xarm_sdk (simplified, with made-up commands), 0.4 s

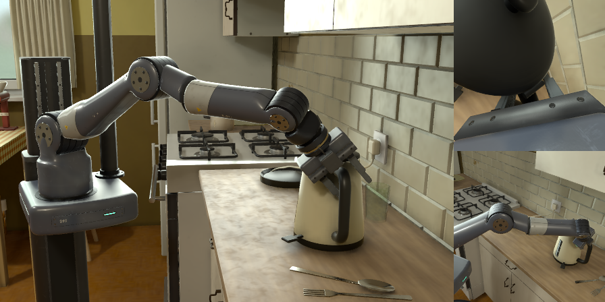R 679 473 147, 18 65 -74, 36 66 66, 54. Camera 1430 -224 446, -86 46 -22, 47 88 0
arm.set_servo_cartesian([679.1, 472.5, 146.6, 138.2, -6.8, 157.0])
arm.set_gripper_position(421)

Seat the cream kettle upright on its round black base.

arm.set_servo_cartesian([678.1, 473.0, 145.9, 137.9, -6.8, 157.1])
arm.set_gripper_position(121)
